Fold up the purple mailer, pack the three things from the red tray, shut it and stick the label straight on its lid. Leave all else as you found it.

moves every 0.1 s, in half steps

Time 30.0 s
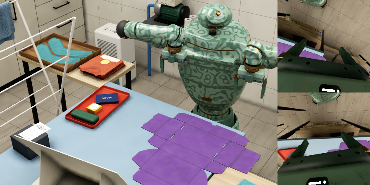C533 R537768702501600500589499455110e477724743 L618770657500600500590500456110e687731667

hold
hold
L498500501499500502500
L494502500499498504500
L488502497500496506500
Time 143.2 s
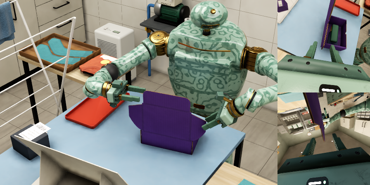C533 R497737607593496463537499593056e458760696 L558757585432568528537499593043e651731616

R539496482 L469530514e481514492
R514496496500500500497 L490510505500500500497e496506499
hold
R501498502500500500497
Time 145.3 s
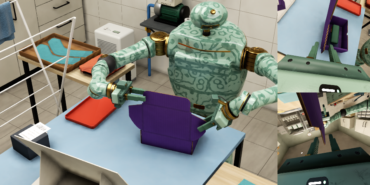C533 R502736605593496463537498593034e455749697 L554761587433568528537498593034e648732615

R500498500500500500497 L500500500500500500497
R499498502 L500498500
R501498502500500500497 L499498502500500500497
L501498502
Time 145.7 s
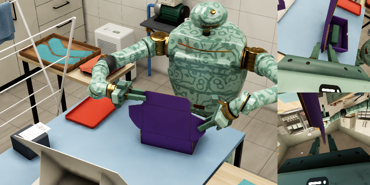C533 R502736605593496463537498593026e455749697 L554761587433568528537498593025e648732615

R499498502500500500497 L501498502500500500497
hold
R500500500500500500497 L500498500500500500497
R502500501
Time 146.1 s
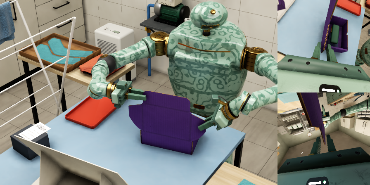C533 R502736605593496463537498593020e455749697 L554761587433568528537498593019e648732615

R502498501500500500497 L499500502498500501497
R501498502 L501500502
R501498502498500499497 L501498502500500500497
hold
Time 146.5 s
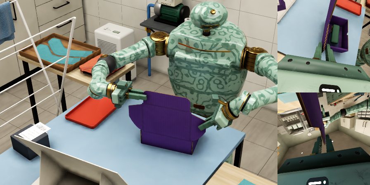C533 R502736605593496463537498593014e455749697 L554761587432568528537499593013e649732615

R499498502500500500497 L500498500500500500497
hold
R501498502499500502497 L501500502500500500497
hold
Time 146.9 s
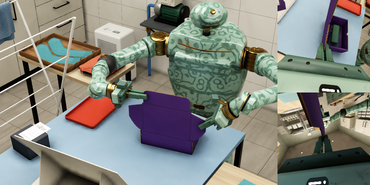C533 R502736605593496463537498593007e455749697 L554761587432568528537499593004e649732615

R500500500500500500497 L499500502500500500497
L500498500
hold
R502500507484502506500
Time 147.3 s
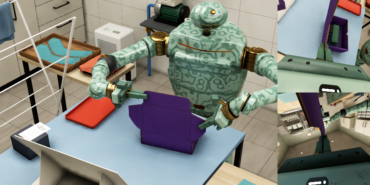C533 R502736605593496463537498593002e455749696 L554761587432568528537498593002e649732615

R504500514463500514500
R507502519448500520500 L499498502500500500506
R507504519443500523500
R507508519441500522500
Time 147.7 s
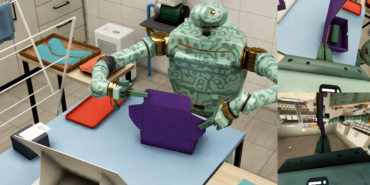C533 R503736607593496464536526590002e454751699 L554761587432568528537499593002e649732615

R508510517441500522500
R508512515444500521506
R506514514443500523500
R507516512443500523500
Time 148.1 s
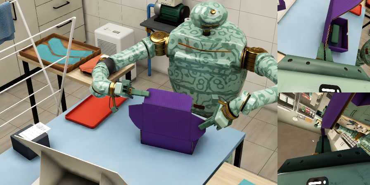C533 R505738611594497465527569567003e453755701 L554761587432568528537499593002e649732615

R505518512443500523500
R505518510443500523500
R504520507443500523500
R505520506443500523500
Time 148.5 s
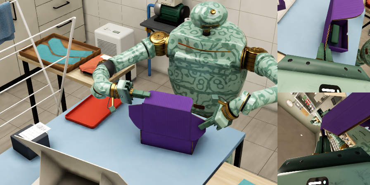C533 R505741613594498466516591539003e453759702 L554761587432568528537499593002e649732615

R503520503443500523500
R503520503443500523500
R502520501444500521500
R502520499444500521500
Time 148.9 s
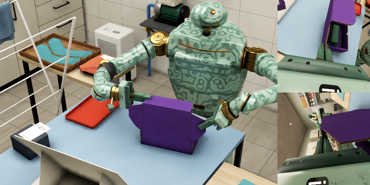C533 R506746614594500467500600500003e454763703 L554761587432568528537498593002e649732615

R501520496443500523500
R500518494443502523500
R500518494443500523500
R498516491446500522500
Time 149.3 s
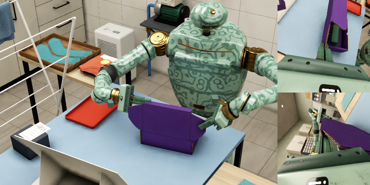C533 R505750613594501466483588456003e455766702 L554761587432568528537499593002e649732615

R499514489446500522500
R501504496479500508500
R505492506526500491500
R507482510554500480500
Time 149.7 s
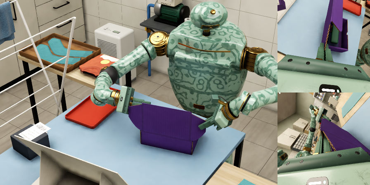C533 R505751612594502466479581445003e456767701 L554761587432568528537499593002e649732615

R507480510561500476500e489480509
R506478508564500475500
R504476507566500475500
R503476503564500475500
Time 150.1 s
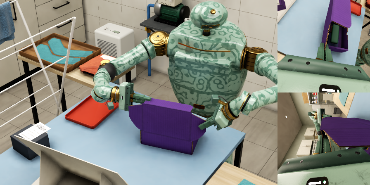C533 R506747613594500466495599487002e454763703 L554761587432568528537499593002e649732615

R502476501564500475500
R501478498564498475500
R501478496562500474500
R501484498545500482500
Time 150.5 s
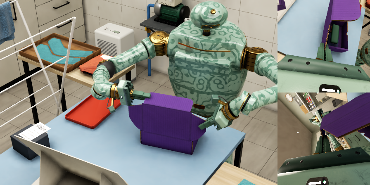C533 R505742613594498466513594532002e453759702 L554761587432568528537498593002e649732615

hold
hold
hold
R504498501500500500540
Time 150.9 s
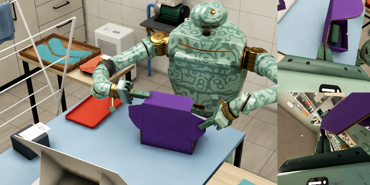C533 R505742613594498466516590540002e453758702 L554761587432568528537498593002e649732615

R504498501500500500540
R502498501500498500522
hold
R488500505498500501500
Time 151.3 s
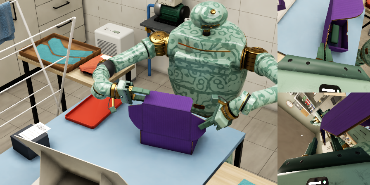C533 R506742613594498466516590541045e453758702 L554761587432568528537498593002e648732615

R455500520493498504500
R430502534482492511500
R431504536466484523500
R451506532453478534500
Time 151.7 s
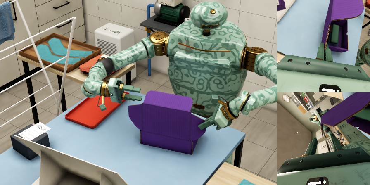C533 R494742618596502471506595529045e452756704 L554761587432568528537498593002e648732615

R467506528445476538500
R474506526443474539500
R477508522443474539500
R478508517445474540500
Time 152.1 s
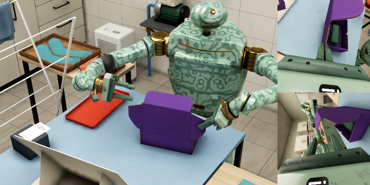C533 R488744622597518483481598494045e453749700 L554761587432568528537498593002e648732615

R480510511445474538500
R481510507443474539500
R483510501443476539500
R483510495445476540500
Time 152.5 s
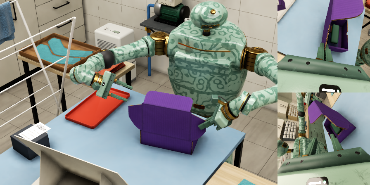C533 R484747624590542488459574447045e454742698 L554761587432568528537498593002e648732615

R486512485445476538500
R490512478445474538500
R492514471445476538500
R496518463445476538500
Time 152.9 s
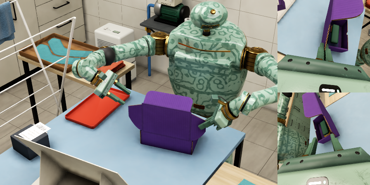C533 R481749620580558484455540420045e455737697 L554761587432568528537498593002e648732615

R510526459451478533500
R526536462461484526500
R541546468479492515500
R544546479
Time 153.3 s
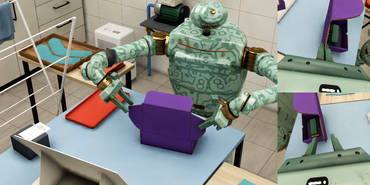C533 R486757612569568474463502407045e456740695 L554761587432568528537498593002e648732615

R530528490
R511508499
hold
hold
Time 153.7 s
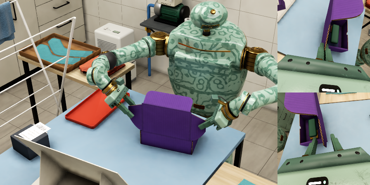C533 R489761610569568474463502407045e456743694 L554761587432568528537498593002e648732615

R499498502500500500497
R499498502500500500497
R499498502500500500497
hold
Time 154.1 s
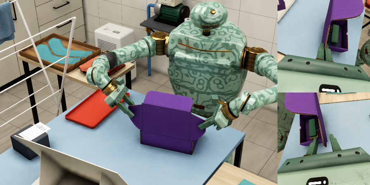C533 R489761610569568474463502407039e456743694 L554761587432568528537498593002e648732615

R502500501500500500497
hold
R501498502500500500497
hold
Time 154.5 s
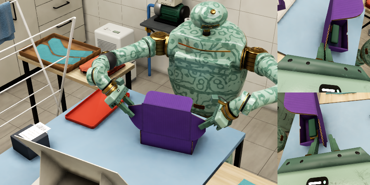C533 R489761610569568474463502407033e456743694 L554761587432568528537498593002e648732615

R499498502500500500497
hold
R502498501500500500497
R502498501
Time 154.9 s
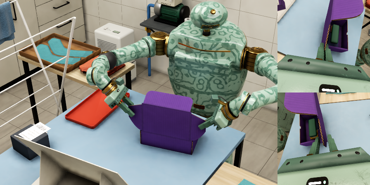C533 R489761610569568474463502407027e456743694 L554761587432568528537498593002e648732615

R501498502498500499497
R499500502
R499500502500500500497
hold
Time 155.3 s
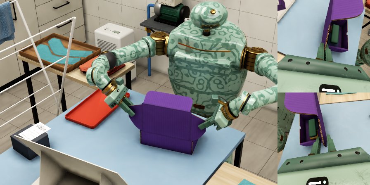C533 R489761610569568474463502407021e456743695 L554761587432568528537498593002e648732615

R502498501500500500497
hold
R499498502500500500497
R499498502
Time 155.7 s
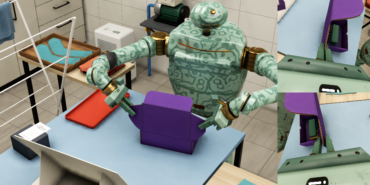C533 R489761610569568474463502407015e456743694 L554761587432568528537498593002e648732615

R499498502499500502497
hold
R501498502500500500497
hold
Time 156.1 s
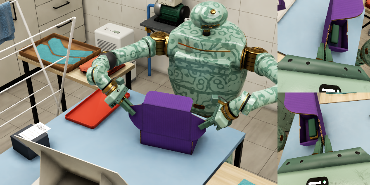C533 R489761610568568474463501407007e456743694 L554761587432568528537498593002e648732615

R500500500500500500497
hold
R501500502500506500500 L501498502500494500500
R505500510500528500500 L504498509498472499500
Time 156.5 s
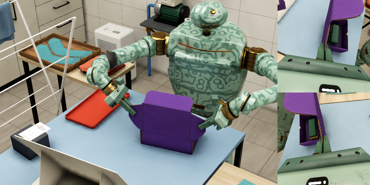C533 R489761610568568473462502408003e456743695 L554761587432568527536498593002e649732615

R510502515499550502500 L506498516498450499500
R513502520499560502500 L504496522500442500500
R516502517502562501500 L502496521502440499500
R516502515502560499500 L498496520502440499500
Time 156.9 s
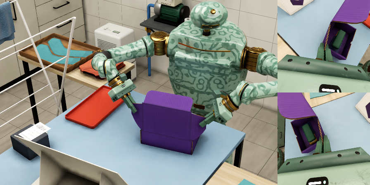C533 R491760613552568449429501429003e449748708 L555761591427569499498499600002e661730620

R519502514502560501500 L497498524502440499500
R519502512502560501500 L495498524502440499500
R520502510500560500500 L491498522502440501500
R521502506500560500500 L486498519502440501500
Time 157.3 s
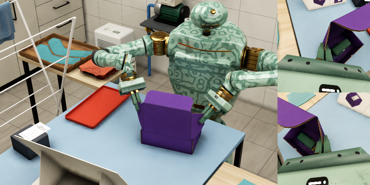C533 R494760616525569432406501466003e447747712 L554761595435569467455500589003e662723622

R522502504500560500500 L485498516504440501506e442454493
R522502502502560501500 L483498516504440501500
R523502500502560501500 L481500515504442499500
R524502497500558500500e538450434 L480500513502442501500
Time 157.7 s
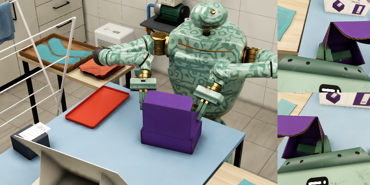C533 R498760616497569428400500504003e451741703 L552760598452569445425500566003e648713621

R524502495500558500500e549426433 L480500513502440501500
R523502494500558500500e558408438 L478498510502442501500
R516502496500542500500e552414459 L483498508502458501500
R502502501502492501500e494464519 L498496499502508501500
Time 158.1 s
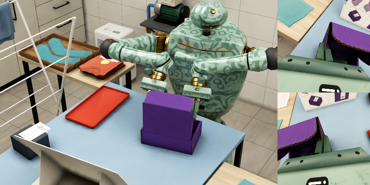C533 R502760615466569436412500547003e461724692 L548761599481569430404501527003e627705623

R488504507502442499500e443524573 L514496494501556502500
R481504507501420498500e426558597 L522496490499578502500
R480504505501416498500 L521496485499582502500
R479504500501416498500 L518498482500582500500
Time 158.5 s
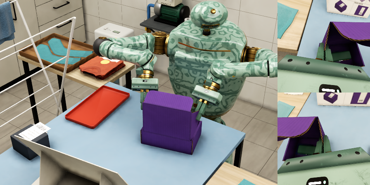C533 R498760616498569428400501503003e450731708 L552761598452569447426500567003e650715621

R480504498501424498500 L514498481501572502500
R488504499498454499500 L506496487501544504500
hold
hold
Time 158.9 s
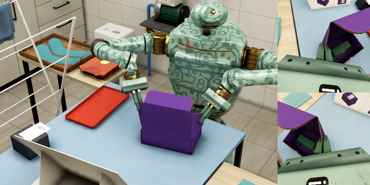C533 R495760616523569431405500469003e446736715 L554761595436569467453499588003e661722622

hold
R502504499502498499540 L499498502499500502540
R502504499502498499540 L499498502499500502540
R502502501500500500532 L499500502502500501532
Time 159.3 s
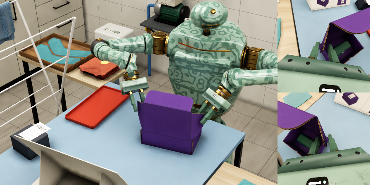C533 R495761615524569432405501468042e446736715 L554760595436569466453500588042e661722622

R501498502
R497490510501502498500 L509492505502498501500
R485466531504510495500 L532466511504490501500
R472448546509522492500 L552446515512478501500e536472527
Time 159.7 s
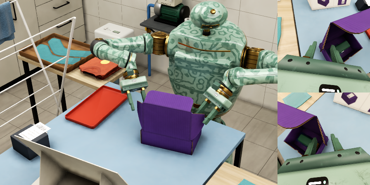C533 R494758618523569432404503471046e446735717 L556758596436569466451498587046e663721623

R466452538515540484500 L551452504525460501500
R466470517522556475500 L537472488533444501500
R465486500525564472500 L524488474537436502500
R466492494527566472500 L519492472539434503500
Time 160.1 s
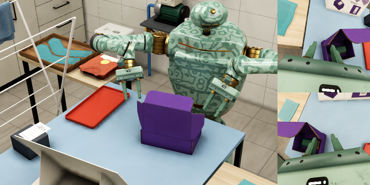C533 R487751623510576436402520508046e446730718 L565751594449576460424481562046e665715626

R471494493526564474500 L517494478539436503500
R476496491524564474500 L512496479537436502500
R481500486524564474500 L505502474537436502500e454476493
R483504480524564474500 L500506473537436501500e448474493
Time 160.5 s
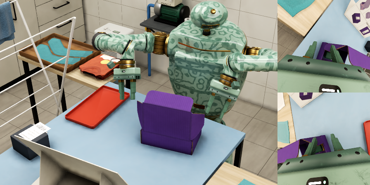C533 R482750621500585447419531549046e450725710 L567750590463585461407469520046e657711624

R488510476524564474500 L493510475537436501500e441484489
R493512473524564474500 L486514477537436502500e437494486
R498516470524564474500 L480520477537436502500
R500514471521556477500 L479516479530444503500
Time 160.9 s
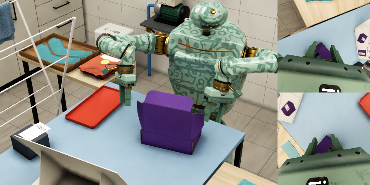C533 R479753615497594467463530588046e457722699 L565753584480594474412471462046e644709622

R501508484512534487500 L487508488518468501500
hold
R503496503
hold
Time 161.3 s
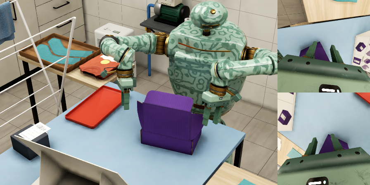C533 R480754613498596472478527594046e460722695 L563754582483596479419474447046e639709621

R513500498 L490500505
R549500489 L460500517498500501500
R580498482502498501500 L433498530
R581498478 L426498532
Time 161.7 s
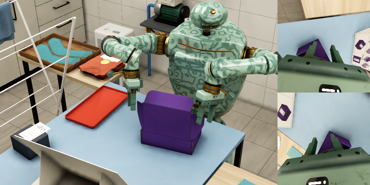C533 R486755611499596472478527594046e463721690 L557754584482596478419473448046e633709621

R566498482 L441498531
R550498500 L465498535
R541498518 L484498541
R537500530 L492500548
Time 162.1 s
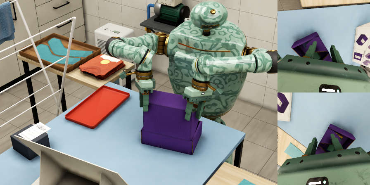C533 R500755610498596473477526594046e468720686 L547754592483596478419473448046e627708621

R535502531 L494502548
R528508533 L502506542
R521512535 L510512538
R518518539500500500500 L513518539
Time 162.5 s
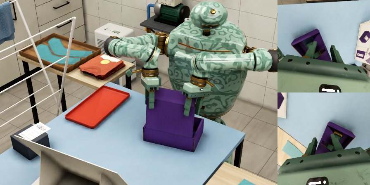C533 R505756616498596473477526594046e465721688 L547756601483596478419473448046e629707621

R516522538 L513522539502500501500
R515528536 L514528537
R513530533 L513530533502500501500
R510534530 L512532529
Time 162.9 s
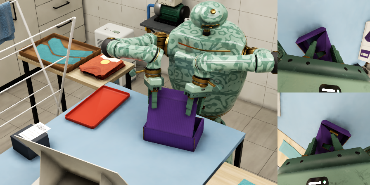C533 R508761623498596472477527594047e462724691 L550761608482596478419473448046e632709621

R507532525502494501500 L510530522501506498500
R503528518503478505500 L509528513497522495500
R499524510503464511500 L507524506494536492500
R496524505502456513500 L506520500493544490497
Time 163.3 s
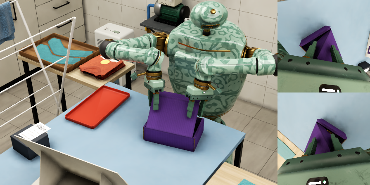C533 R509766627498596472468526591047e460726693 L552766611482596478414474456046e634711620

R495518503501462511500 L505516497493538490509
R496512501503478505500 L502510499495522494500
R498504501501492502500
hold
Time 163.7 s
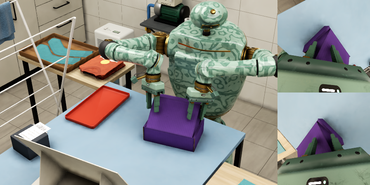C533 R508769627498596473447522582046e459727694 L553769611482596479405477477046e635712619

hold
R500500500
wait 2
R495454503
R494414505501502498500
